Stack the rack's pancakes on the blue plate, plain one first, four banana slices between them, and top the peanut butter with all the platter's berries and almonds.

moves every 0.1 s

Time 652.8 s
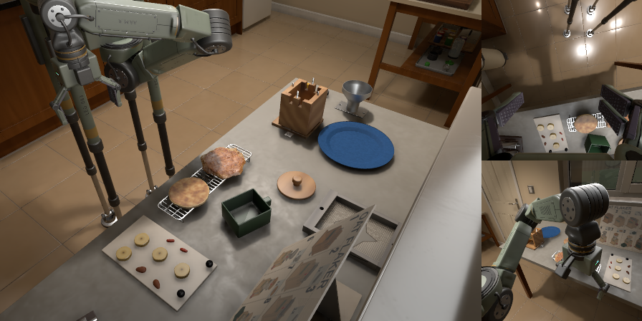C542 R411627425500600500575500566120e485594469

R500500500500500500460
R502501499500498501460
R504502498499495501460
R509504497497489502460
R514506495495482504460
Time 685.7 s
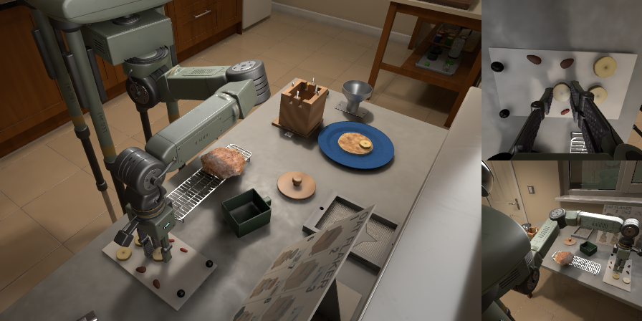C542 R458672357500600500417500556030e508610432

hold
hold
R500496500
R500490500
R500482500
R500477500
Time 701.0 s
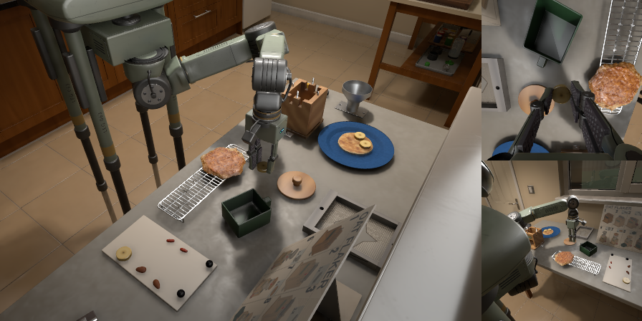C542 R517653409499600499417500556031e520612499

R547500527e494499523
R546500527e491490521
R546500527e493494517
R546501527
R546502526
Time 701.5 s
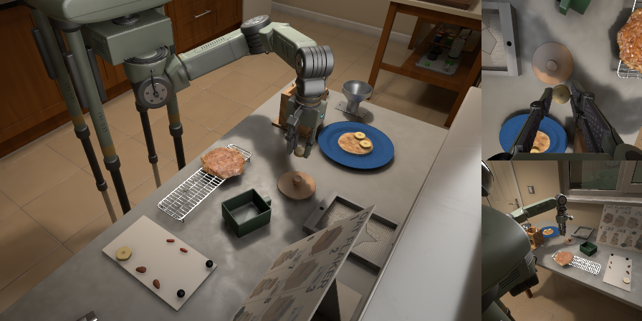C542 R545653425499600500417500556031e517612509

R545502526
R546503526
R547504527
R545506526
R544509526
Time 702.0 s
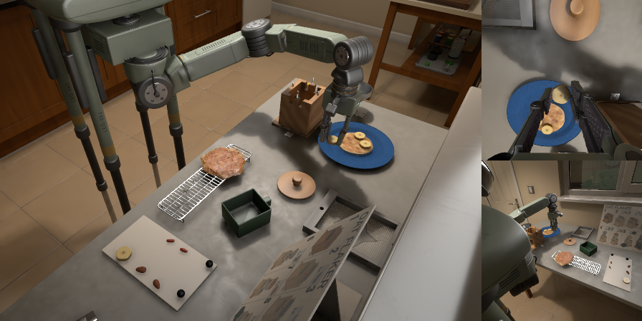C542 R570655440499600499417499556031e518616510

R544514525
R540519522
R530524516
R517525508
R508521502
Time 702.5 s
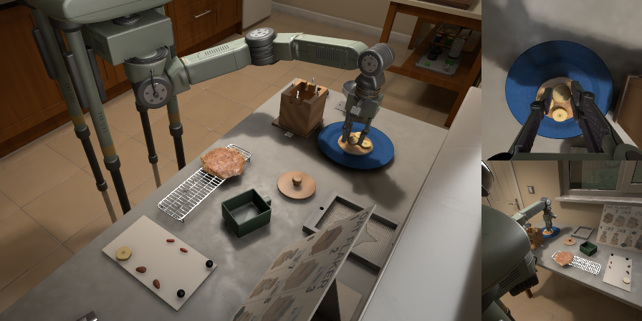C542 R588666451499600500417499556031e520621507

R502515500500500499508
R500507500
hold
hold
hold
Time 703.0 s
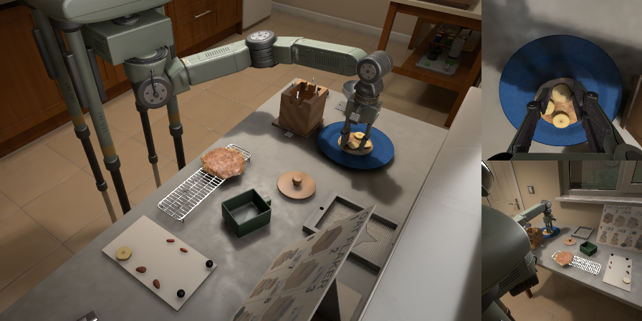C542 R589670451500600500417500556039e520623508

hold
R500493499
R499485499500500500504
R492475495
R484467490
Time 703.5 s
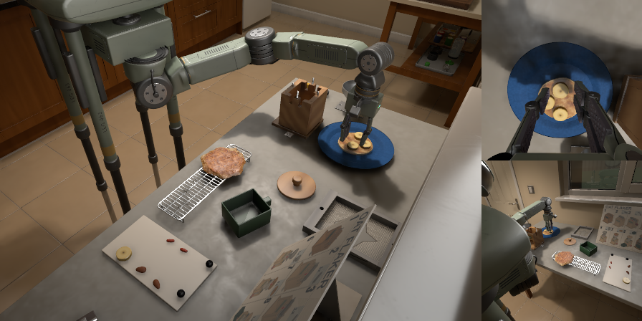C542 R588664450500600500417500556043e520620508

R471468483
R462475477
R457483473
R454486472
R453490471
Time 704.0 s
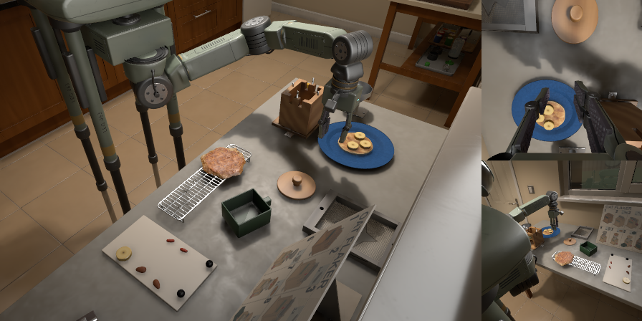C542 R565650436501600500417501556044e517613510

R453493471
R453495470
R453496471
R452497471
R452499470
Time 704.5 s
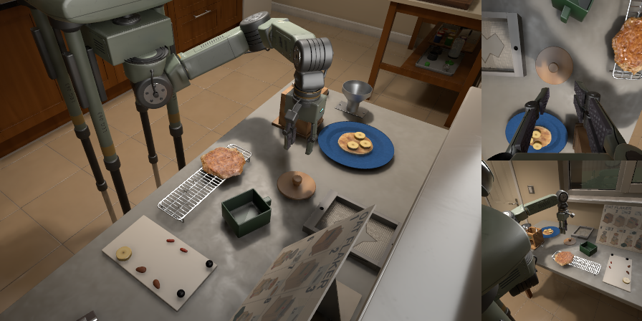C542 R539648420501600500417501556044e517608506

R454500470
R453500470
R452500471
R452500471
R454500471
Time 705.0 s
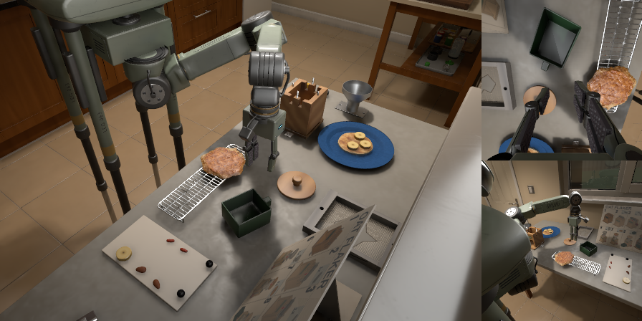C542 R514648404501600500417500556044e518604495

R453500470
R453500471
R454500472e503504461
R453500471e502507457
R453501470
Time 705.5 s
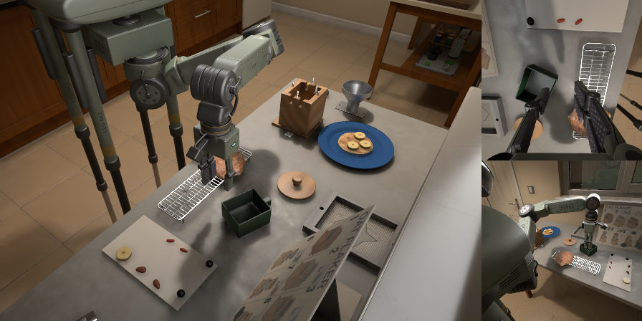C542 R488648388500600500417500556044e518602474

R454500471e494500456
R453501471e494507452
R453503471e490504453
R453503471
R452504471
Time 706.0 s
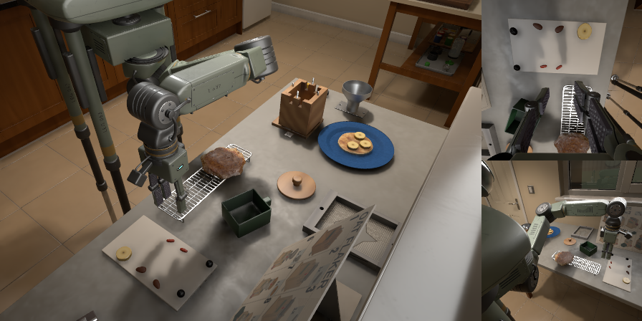C542 R465649374500600500417500556044e513602449

R453506471e480506454
R455510472e481516453
R456514473e478513457
R465516478
R475517484
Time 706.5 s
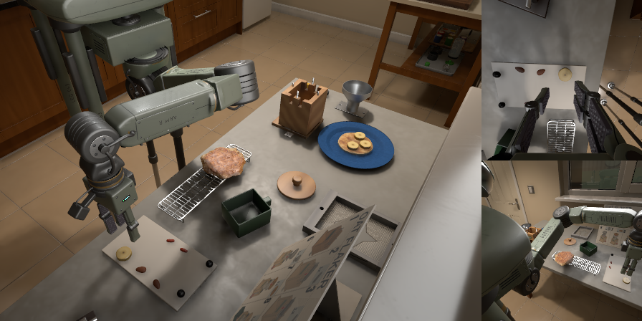C542 R440656358501600500417500556044e501606426

R486517491
R494514496
R498508499
R500503500500500501500
hold
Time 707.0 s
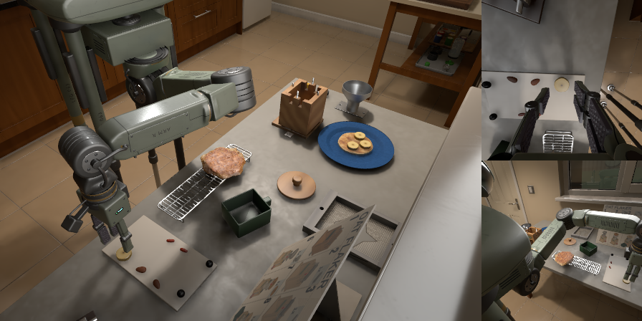C542 R437661357500600500417500556044e499608422

hold
R500505500
R500512500
R500518501
R501521501
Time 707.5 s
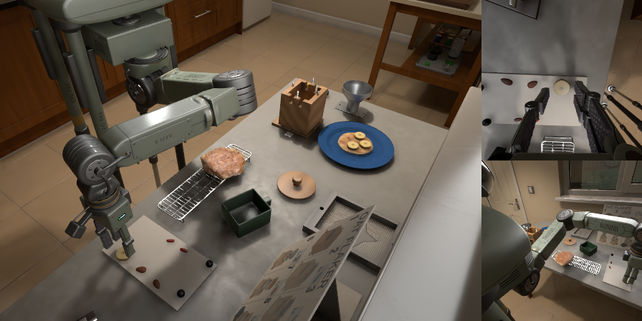C542 R437667357500600500417500556044e500610422

R501519501
R500514500
R500507500
hold
R500500500
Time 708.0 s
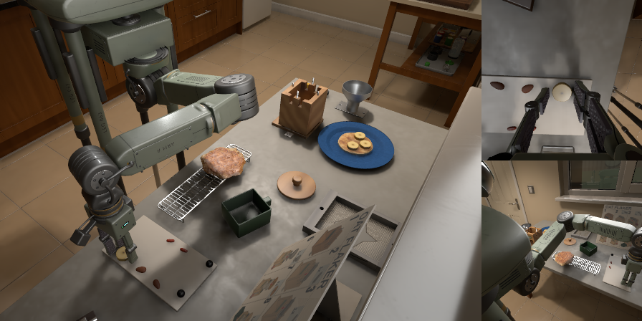C542 R438672357500600500417500556044e501613422

R500500500500500500487
hold
hold
hold
R500499500
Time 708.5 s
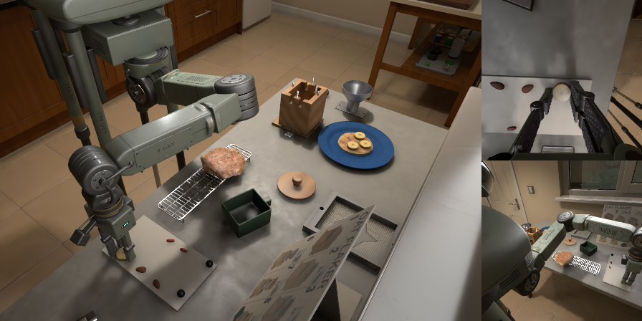C542 R438672357500600500417500556031e501613422

R500495500
R500490500
R500483500
R500478500
R500480500
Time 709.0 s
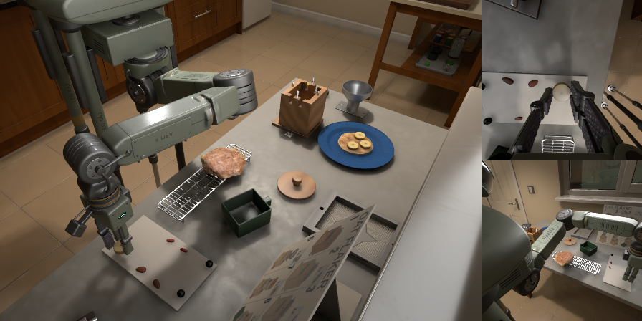C542 R438664357500600500417500556031e500610423

R500487500
R500493500
hold
hold
hold
R505499503
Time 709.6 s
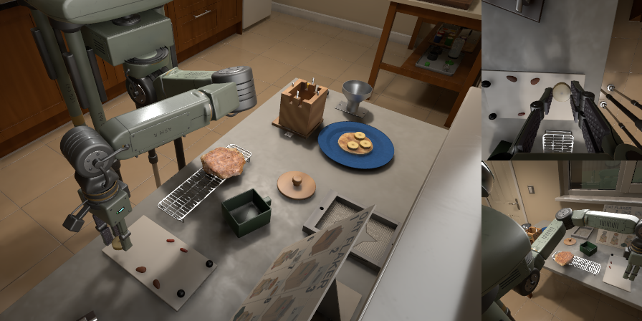C542 R438661357500600500417500556031e499608423

R511497508
R522493516
R532490522
R539490527
R542491529
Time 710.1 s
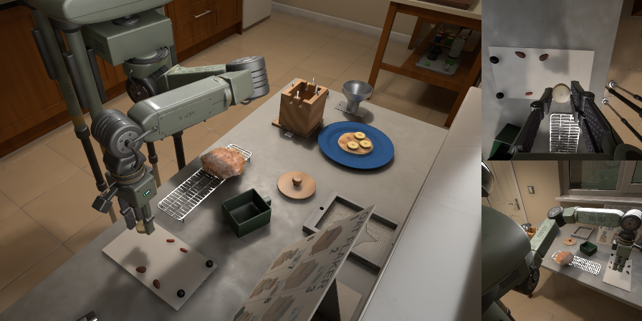C542 R449658365500600500417500556031e509607436

R543492530
R545493531
R545495530
R545496531
R545497531e513510544
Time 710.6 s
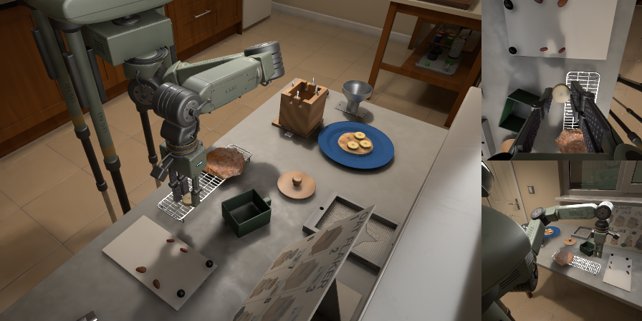C542 R473654382499600499417500556031e519610461

R545498531e511513543
R545499531e507509544
R544500530e500495547
R544500530e497494545
R545500531
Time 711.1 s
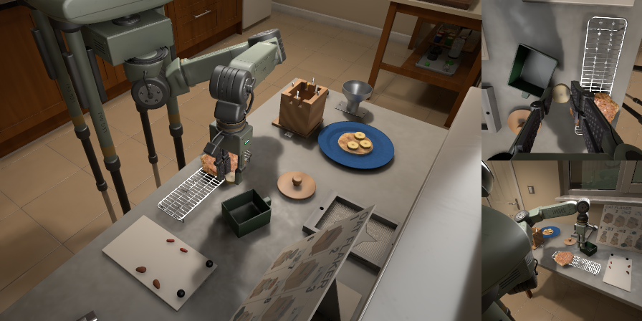C542 R497653399499600500417499556031e522612487

R545500531e494498539
R545500531e490491538
R544499531
R545500531
R544501530500500499500
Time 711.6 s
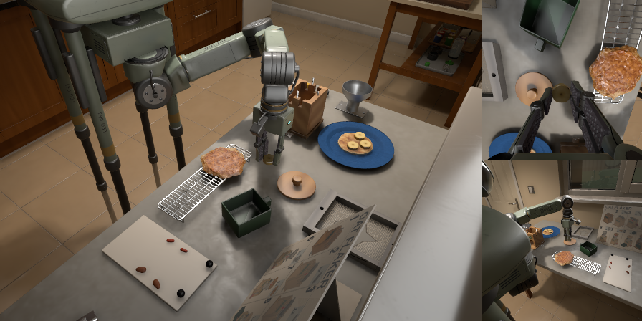C542 R522653416499600500417499556031e518613506

R544500530e489492523
R544500531e489490520
R545500531e493499516
R544502530
R545503530
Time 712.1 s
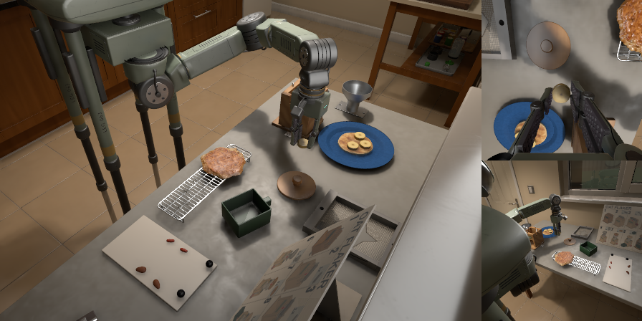C542 R549654435499600499417500556031e514613516

R544503530
R544504530
R544507530
R543509529
R542514528
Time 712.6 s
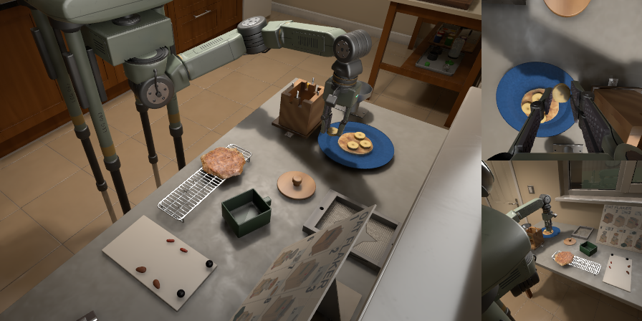C542 R573657452499600499417500556031e515616518

R539519526
R530523520
R518524511
R508521504
R502516500500500499509
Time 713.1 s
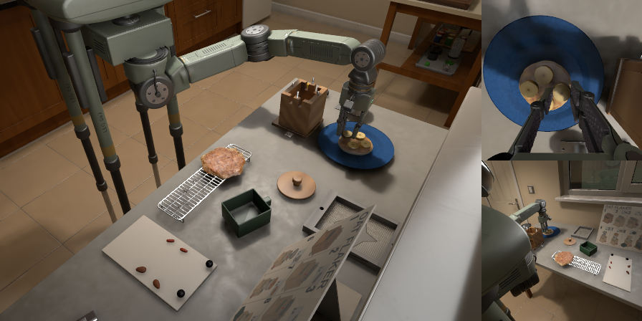C542 R587668462499600500417500556031e517623516

R500507498
hold
R500500500
hold
hold
hold
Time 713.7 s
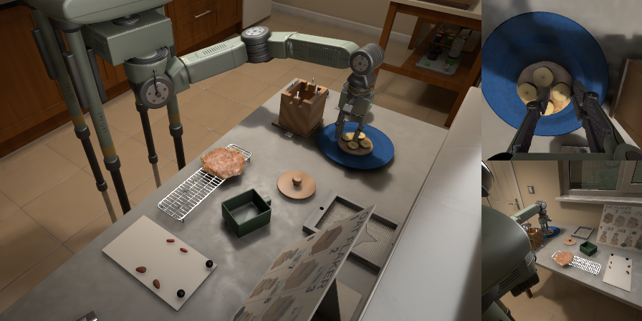C542 R587670461500600499417500556040e517623517

R500494500
R499487499501500500510
R492477496501500501500
R483471490501500502500
R470476483503500505500e496475494
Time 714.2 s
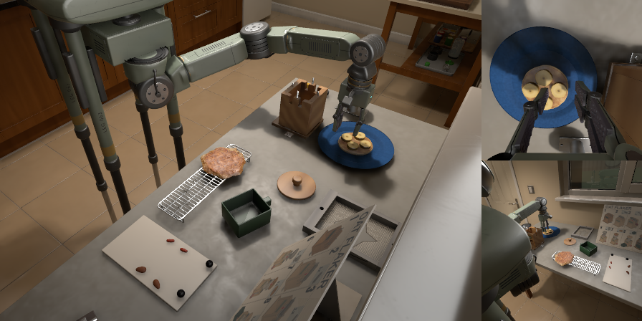C542 R584663460499600500417499556047e516619516

R459485478505501508500e497476492
R455490476506501509500
R453492475506501509500
R453493475506501509500
R453493474506500510500
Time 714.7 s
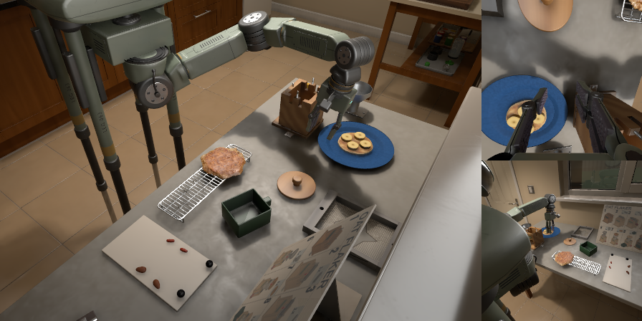C542 R559655447485598511420481556050e515610511

R453493474506500510500
R454493475506501510500
R453492475506501510500
R452491474507501509500
R452492474507501509500e502491476
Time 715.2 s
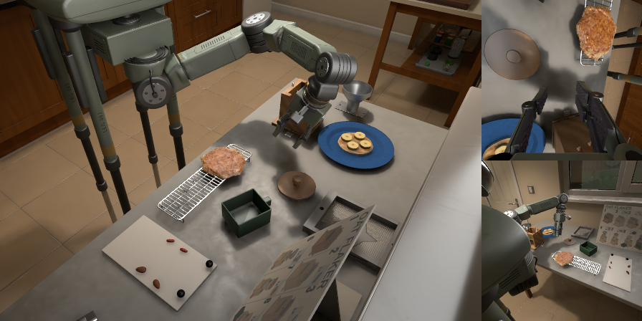C542 R536651434470593522425463554050e518607501

R453492474506500510500e501490475
R454492475506500510500e501492475
R455494476506501509500
R463499480504500507500
R472505484503500505500
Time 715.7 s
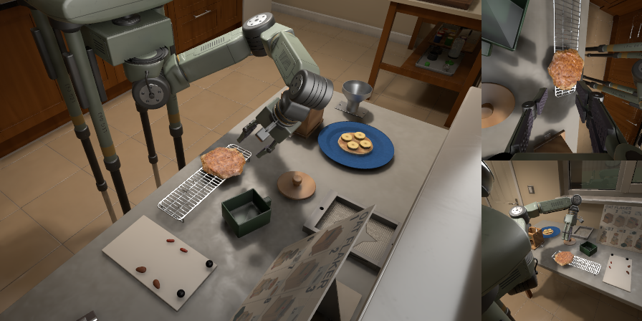C542 R510647420456583533433445549050e519604488

R484509491
R492511495
R498507498
R499503500
hold
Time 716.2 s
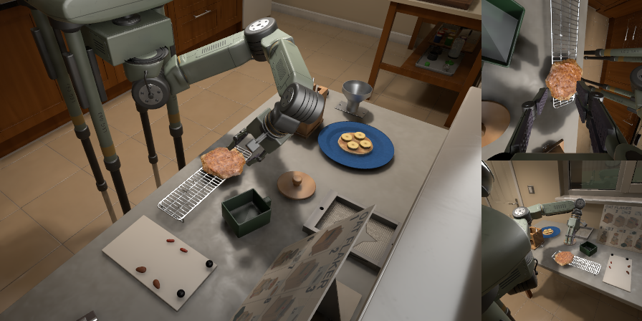C542 R506651417454582534434443549050e520605485

R500500500
R501501500
R500505501
R499511502
R499519504
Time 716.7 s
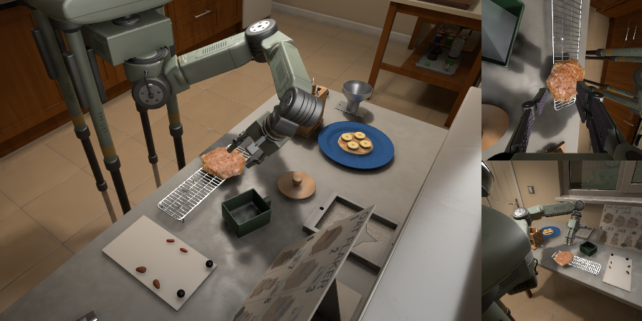C542 R505653418454582534434443549050e520607486

R498525505
R498529506e503510506
R498527505500500500494
R496522506
R493514507
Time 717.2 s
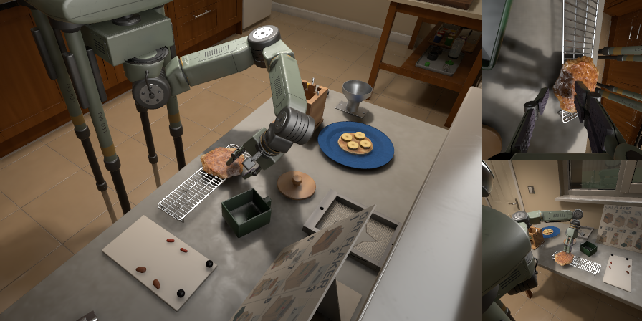C542 R503668421454582535434442549044e522612489

R492507507
R493502506500500500493
R497501503
R501501499500500500490
R503500497
